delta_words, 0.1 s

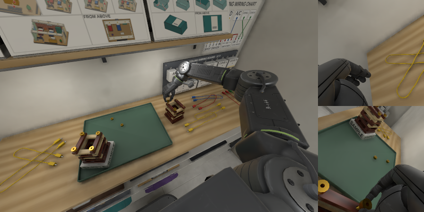R 57 425 489, 0 100 0, -95 0 -32, 6, tips 13 26 104, 13 52 105, 6 37 55, -8 35 49, -18 34 45. L -618 359 15, 0 100 0, 64 0 -77, 81, tips 13 10 103, 18 -89 104, 3 -90 105, -11 -90 102, -24 -88 86. Base. Head -25 44. Camera 563, 0 69 72, 100 0 0

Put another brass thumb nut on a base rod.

R down 8 away 1 close 6t500505499i500495499m500500502r500500500l500500500 L right 0 tipaway 0t500500500 B500500500
